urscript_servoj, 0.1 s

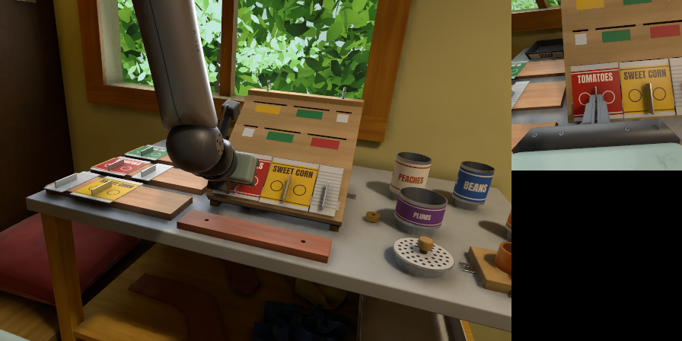R joints -4 41 -12 131 -11 -51 11, 598 -42 73, 86 1 -52, 1 -100 0, 2. Torso joints 520. Base. Camera -10 -257 326, 90 27 -34, 31 -95 6
servoj([-0.0775, 0.7098, -0.2166, 2.2795, -0.1982, -0.8875, 0.1990])
rq_move(251)
set_torso([0.520])
set_base([0.000, 0.000, 0.0000])

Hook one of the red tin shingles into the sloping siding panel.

rq_move(209)
